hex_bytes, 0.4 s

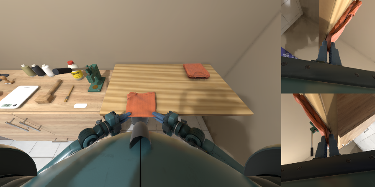R 77 470 254, -71 29 65, 0 91 -41, 7. L -66 469 251, 70 30 65, 1 -91 41, 7. Base. Head 0 49. Camera 1278, 0 75 66, 100 0 0

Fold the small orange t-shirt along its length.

7B07287B066F7FB9A0F547AA8D57AC9A27FB669F3C800800800800800
